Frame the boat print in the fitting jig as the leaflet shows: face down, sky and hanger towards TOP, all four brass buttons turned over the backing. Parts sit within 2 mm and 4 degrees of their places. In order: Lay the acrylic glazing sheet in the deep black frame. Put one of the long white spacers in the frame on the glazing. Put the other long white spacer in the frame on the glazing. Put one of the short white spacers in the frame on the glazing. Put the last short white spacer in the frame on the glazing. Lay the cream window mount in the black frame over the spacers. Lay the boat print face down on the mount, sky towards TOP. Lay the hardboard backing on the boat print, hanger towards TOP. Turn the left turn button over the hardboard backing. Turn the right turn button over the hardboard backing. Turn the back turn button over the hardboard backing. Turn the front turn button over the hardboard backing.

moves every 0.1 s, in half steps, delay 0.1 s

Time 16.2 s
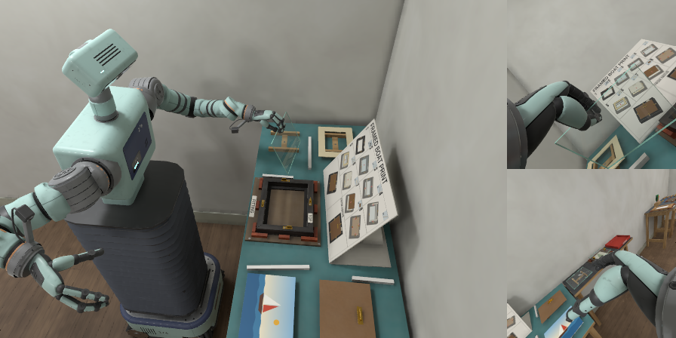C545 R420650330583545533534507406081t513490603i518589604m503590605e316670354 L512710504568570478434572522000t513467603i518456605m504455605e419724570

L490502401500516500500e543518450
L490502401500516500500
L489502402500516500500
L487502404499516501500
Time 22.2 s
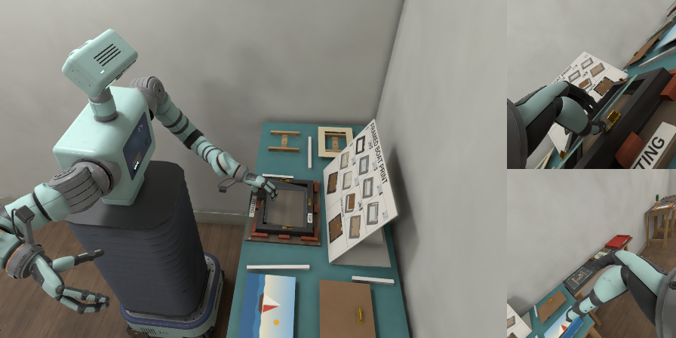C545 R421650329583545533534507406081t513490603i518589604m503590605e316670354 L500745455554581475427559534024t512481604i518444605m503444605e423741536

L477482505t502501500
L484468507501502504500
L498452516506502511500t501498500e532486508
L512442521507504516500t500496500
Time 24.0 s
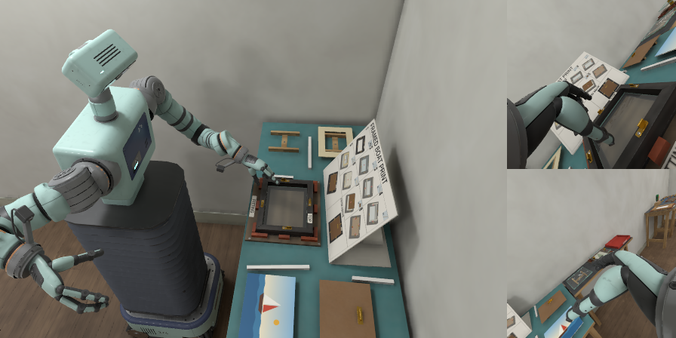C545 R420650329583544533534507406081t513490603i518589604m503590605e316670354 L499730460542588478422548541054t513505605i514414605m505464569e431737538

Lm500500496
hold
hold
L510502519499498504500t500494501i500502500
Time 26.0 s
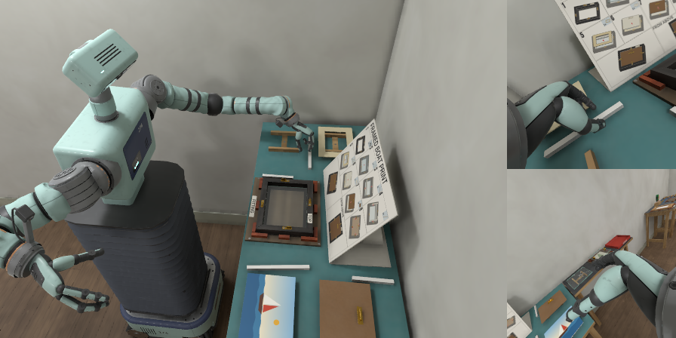C545 R421650330583545533534507406081t513490603i518589604m503590605e316670354 L540746522500593463401506514013t513478605i513443605m505464562e445714559

L524508539497496508500
L510504521500498506500
L504498510
hold
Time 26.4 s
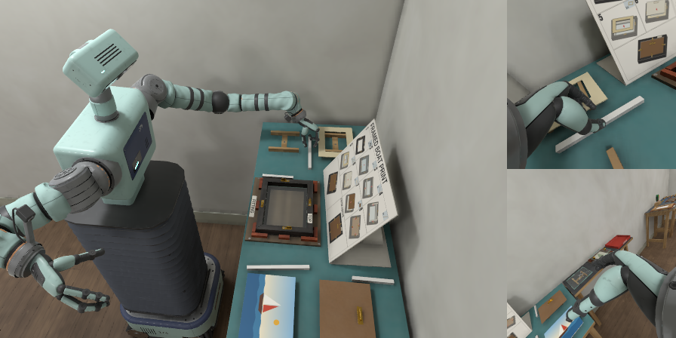C545 R421650330583545533534507406081t513490603i518589604m503590605e316670354 L545748529495592461401499512013t513478605i513443606m505464563e451710556

hold
hold
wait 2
L499496499
hold
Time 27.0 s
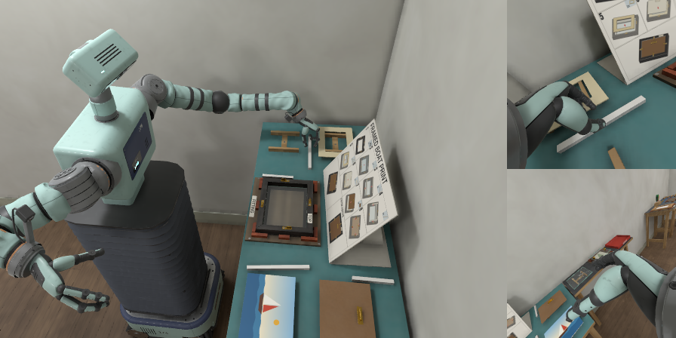C545 R421650330583545533534507406081t513490603i518589604m503590605e316670354 L545748529495592461401500511013t513478605i513443606m505464563e452709555

hold
hold
L497508500
L497520500
L497528500
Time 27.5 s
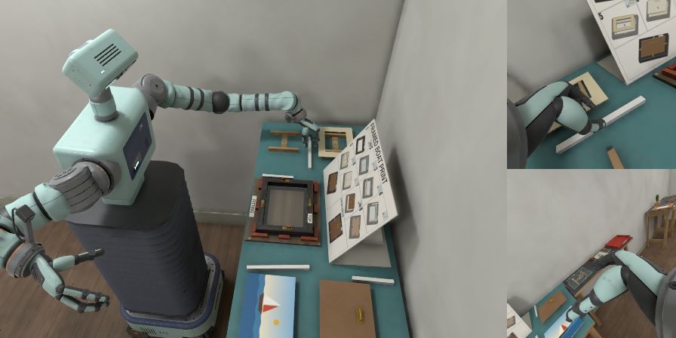C545 R421650330583545533534507406081t513490603i518589604m503590605e316670354 L545749529495592461401500511013t513478605i513443606m505464563e452710555

L497532500
L497524500
L497512500
L497504500
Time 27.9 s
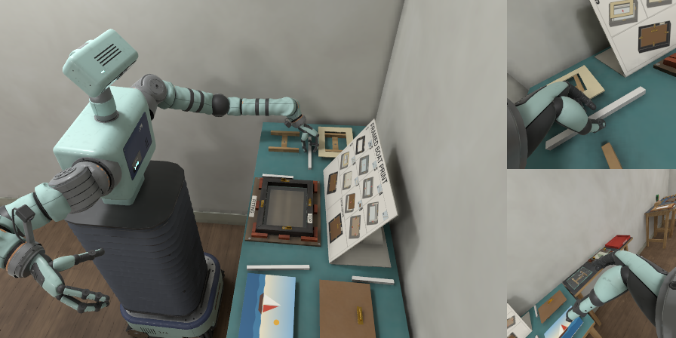C545 R421650330583545533534507406081t513490603i518589604m503590605e316670354 L545756529495592461401500511013t513478605i513443606m505464563e452712553

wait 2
L499496501
Lt500496500i500503500
Lt500494500i500506500
hold
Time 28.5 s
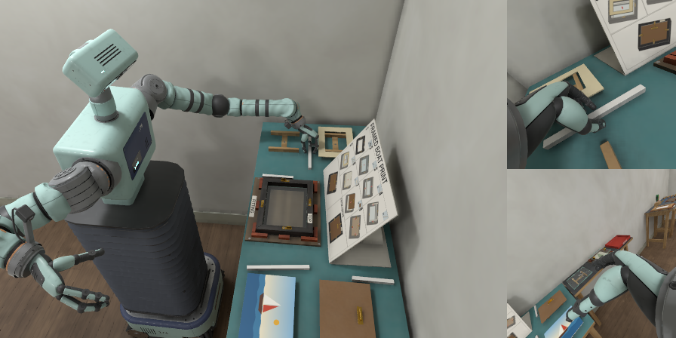C545 R421650330583545533534507406081t513490603i518589604m503590605e316670354 L545757529495592461401500511012t513478605i513443606m505464563e452712552

Lt499495500i500506500
Lt500495500i501506500
Lt500495500i501506500
Lt500497499i500504499
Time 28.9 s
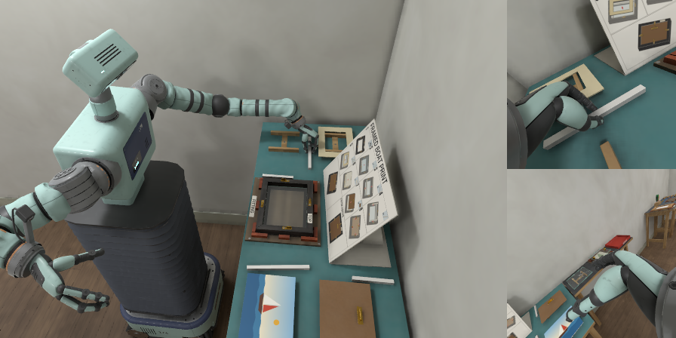C545 R421650330583545533534507406081t513490603i518589604m503590605e316670354 L545757529495592461401500511003t513472605i513450606m505464563e452712552

Lt501492497i501508497m500500498
Lt501487495i502513494m500500497
Lt501486494i502514494
L499494501t501485495m500500497
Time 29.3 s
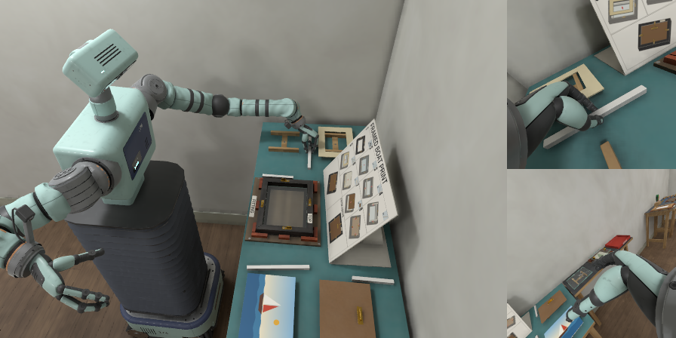C545 R421650330583545533534507406081t513490603i518589604m503590605e316670354 L545757529495592461401500511001t513471605i513451606m505463561e452712552

L497486500m500500497
L497472500
L494448506t502486495m500500497
L490428507
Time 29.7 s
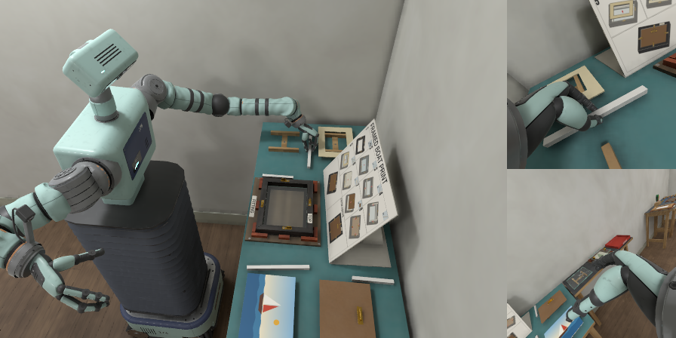C545 R421650330583545533534507406081t513490603i518589604m503590605e316670354 L545754529495592461401500511001t512471604i513451605m505463558e452711553

L483424503
L477430497499502499500m500500498
L475448480499504499500
L474466459500506500500
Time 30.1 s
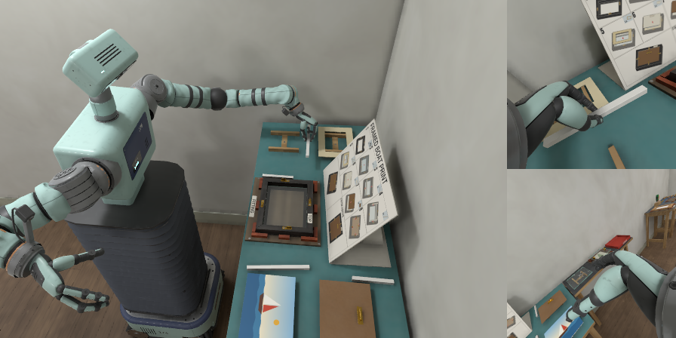C545 R421650330583545533534507406081t513490603i518589604m503590605e316670354 L542739529496592461401500512001t513471604i513451605m506463556e449708560

L475486432500508500500m500500498
L479500412499510501500
L479506404499512501500
L479508401500512500500
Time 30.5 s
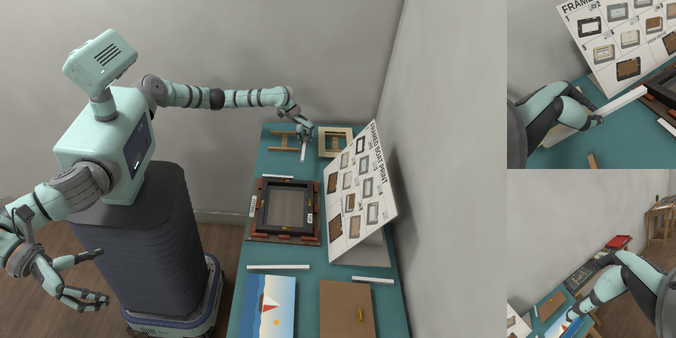C545 R421650330583545533534507406081t513490603i518589604m503590605e316670354 L537736515493592462402500517001t513471604i513451605m506463554e449710560

L479508398500510500500
L479506398499510499500
L479506401499510499500
L479508401500510500500
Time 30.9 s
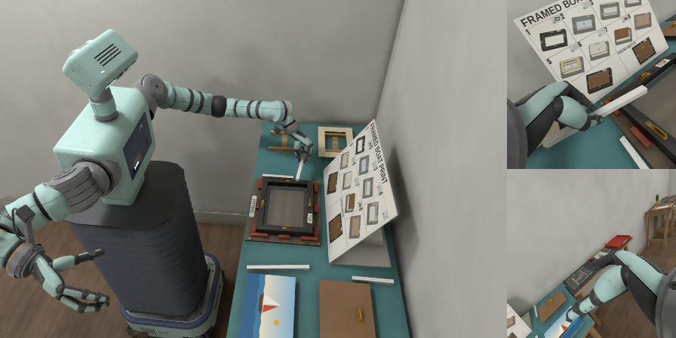C545 R421650330583545533534507406081t513490603i518589604m503590605e316670354 L532738492491592462403500525001t513471604i513451605m506463553e452713551

L479508401499512501500
L479508401499512501500
L480508402499510499500
L481506406499510499500
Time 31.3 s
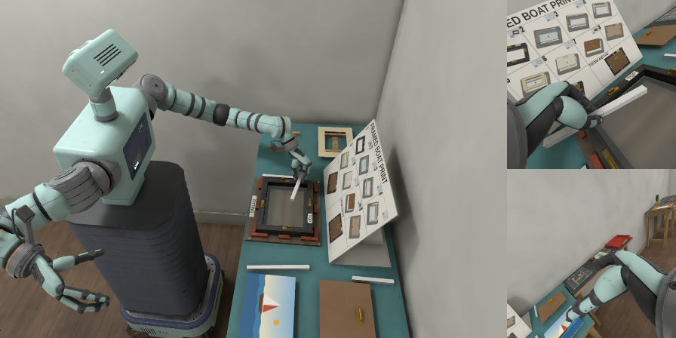C545 R421650330583545533534507406081t513490603i518589604m503590605e316670354 L528741470487592463406500533001t513471604i513451605m506463553e455715540

L484504429
L488500456500504500500
L493500479
L497498491499502499500
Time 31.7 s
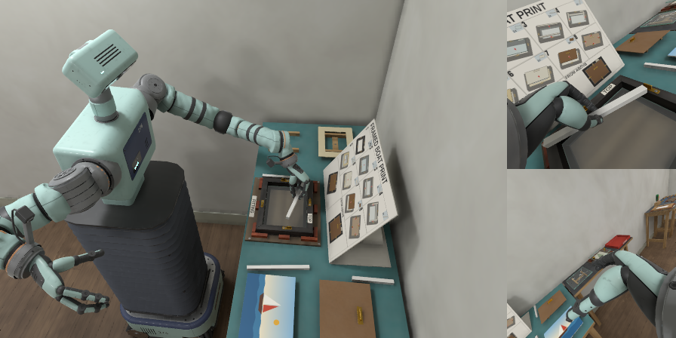C545 R421650329583545533534507406081t513490603i518589604m503590605e316670354 L525743454485592464408500538001t513470604i513451605m506463553e458716529

L497498497
L497498500
hold
L499496501
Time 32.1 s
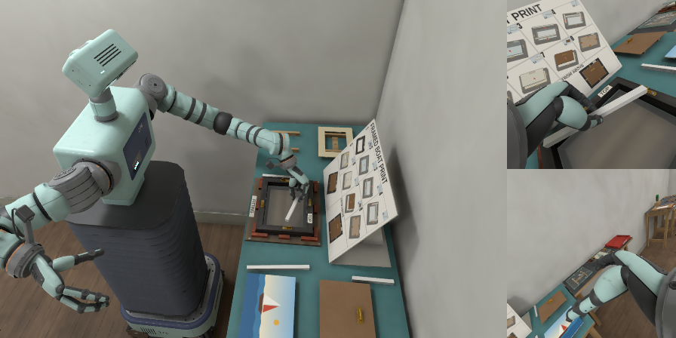C545 R421650330583545533534507406081t513490603i518589604m503590605e316670354 L525743452485592464408501539001t513471604i513451605m506463553e458716528

hold
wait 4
L499496504
hold
hold
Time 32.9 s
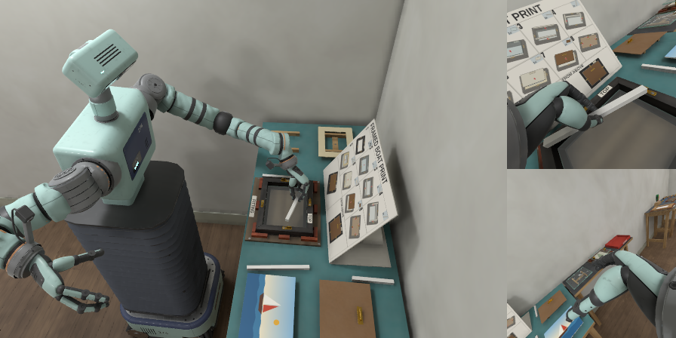C545 R421650329583545533534507406081t513490603i518589604m503590605e316670354 L525743452485592464408501539001t513470604i513451605m506463553e458716528

L499498501
hold
L499500501
L499506501503498500500
L496514501503494500500
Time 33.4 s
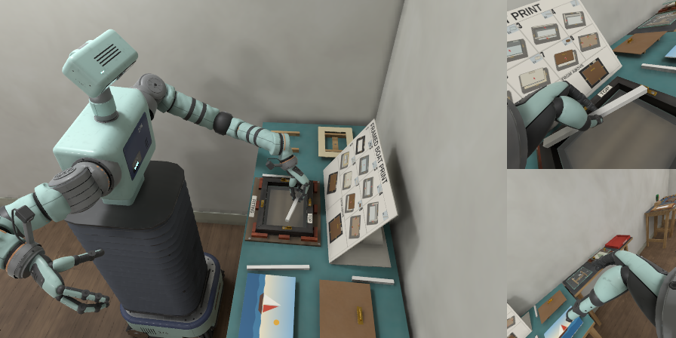C545 R421650329583545533534507406081t513490603i518589604m503590605e316670354 L525744452485592464408500539001t513470604i513451605m506463553e458716528

L496518501500494500500
L499518501500492500500
L500514503500488500500
L497508503500484500500
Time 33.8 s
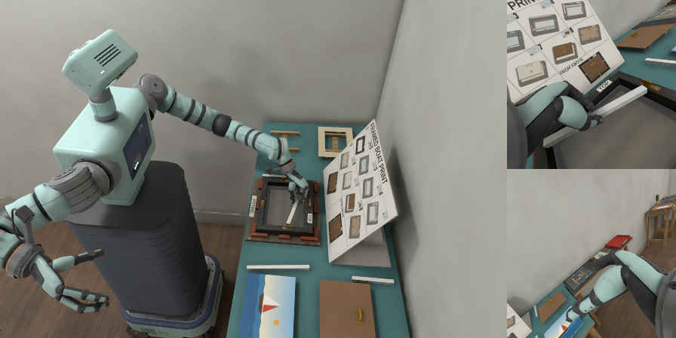C545 R421650329583545533534507406081t513490603i518589604m503590605e316670354 L525748452487592464406500533001t513470604i513451605m506463553e456718528

L497506503500482500500
L497506503500480500500
L497506503500480500500
L497506503501482499500
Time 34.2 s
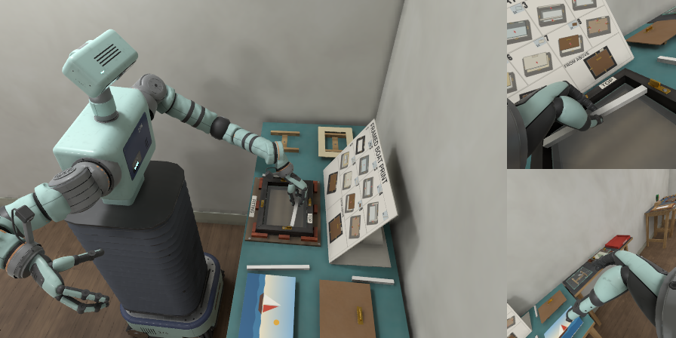C545 R421650329583545533534507406081t513490603i518589604m503590605e316670354 L525750452492592463402499520001t513470604i513451605m506463553e454720527

L496504501501484499500
L496504501500488500500
L499504501
L500502503
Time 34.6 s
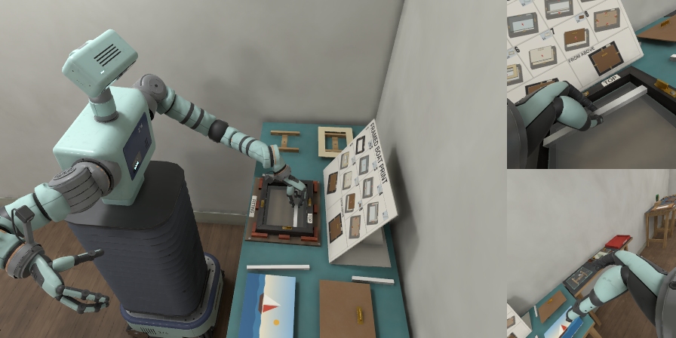C545 R421650329583545533534507406081t513490603i518589604m503590605e316670354 L524752452496593462400500509001t513470604i513451605m506463553e453723525

hold
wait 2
Lt501493498i501507498
Lt499500500i500501500
Lt500501500i500499500
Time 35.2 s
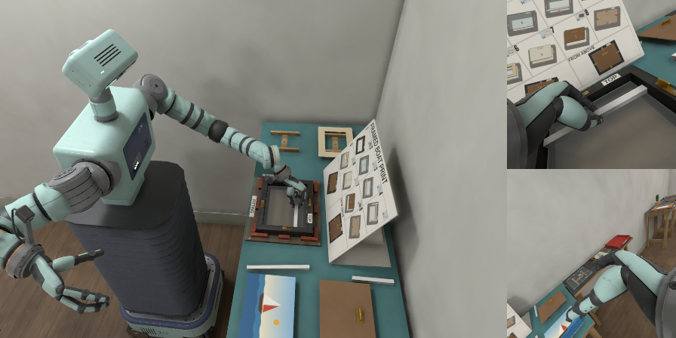C545 R421650329583545533534507406081t513490603i518589604m503590605e316670354 L524752452496593463400500509001t513471604i513451605m506463553e452723525

Lt500502500i500499500
Lt501502500i500498500
Lt501502500i500497500
Lt500505500i499494500m500500503
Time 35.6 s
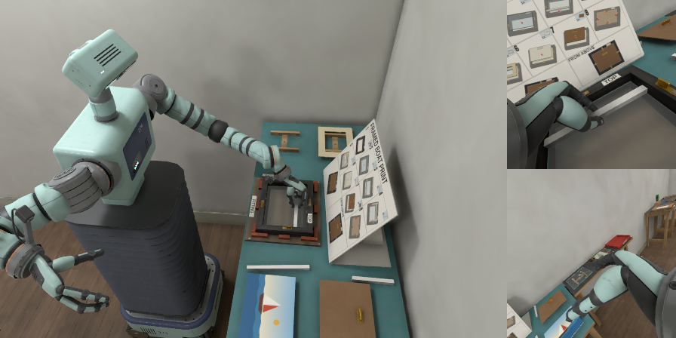C545 R421650329583545533534507406081t513490603i518589604m503590605e316670354 L525752452496593463400500509005t512473605i513449606m506463553e452723525

hold
Lm500502505
Li500499500m500500505
hold
